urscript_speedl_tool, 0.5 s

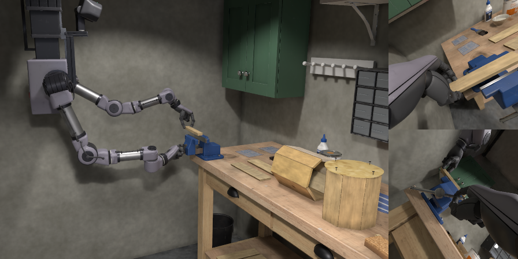R -48 615 2005, 80 45 41, 17 -81 56, 0, tips 33 78 94, 27 116 119, 5 41 64, -11 38 59, -27 36 54. L -36 492 2230, 8 98 -19, -91 -1 -41, 24, tips 15 -27 124, 22 -66 125, 5 -66 125, -12 -43 56, -28 -40 51. Base. Camera 1531, 0 22 97, 100 -1 0

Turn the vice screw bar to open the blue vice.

speedl(in_tool([0.129, -0.108, 0.066, 0.14, 0.15, -0.05]), a=5) # right
rq_move(255) # right
set_thumb([0.000, 0.000, 0.000]) # right
set_index([0.000, -0.004, 0.003]) # right
set_middle([0.000, 0.000, 0.000]) # right
set_ring([0.000, 0.000, 0.000]) # right
set_little([0.000, 0.000, 0.000]) # right
speedl(in_tool([0.000, 0.000, 0.000, 0.00, 0.00, 0.00]), a=5) # left
rq_move(232) # left
set_thumb([0.000, 0.000, 0.000]) # left
set_index([0.000, 0.000, 0.000]) # left
set_middle([0.000, 0.000, 0.000]) # left
set_ring([0.000, 0.000, 0.000]) # left
set_little([0.000, 0.000, 0.000]) # left
set_base([0.000, 0.000, -0.002])
